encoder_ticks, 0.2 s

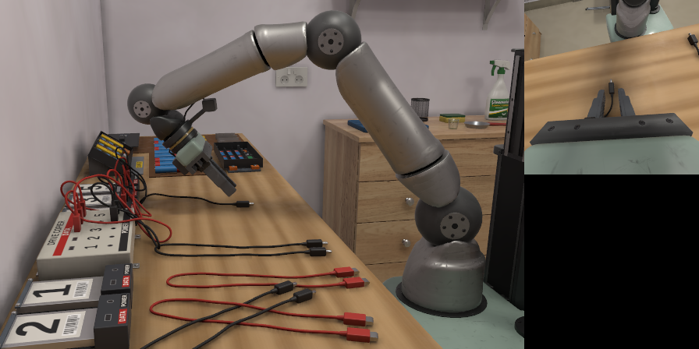R joints 16 30 -4 86 -7 106 -12, 424 -162 42, -67 9 -74, 13 99 0, 24. Torso joints 305. Camera 538 867 335, -17 -95 -25, -99 17 0
2231,2387,2004,3021,1969,3258,1906,24,305

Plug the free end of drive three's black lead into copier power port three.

2231,2386,2000,3057,1967,3244,1912,24,305
